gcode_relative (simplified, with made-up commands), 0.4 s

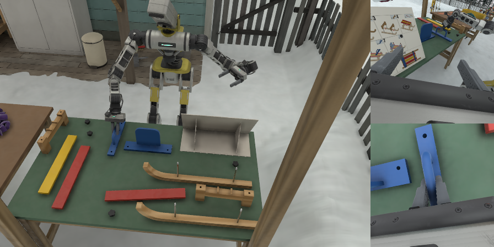R 668 -234 66, 47 1 -88, 2 -100 0, 15. L 316 404 264, 59 -78 -19, -80 -60 -3, 110. Base. Camera 1825 290 1318, -72 -6 -69, -11 99 2

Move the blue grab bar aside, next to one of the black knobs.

T1 G91 G1 X-14.9 Y-27.3 Z22.5 A0.0 B0.1 C-13.1 S1.0
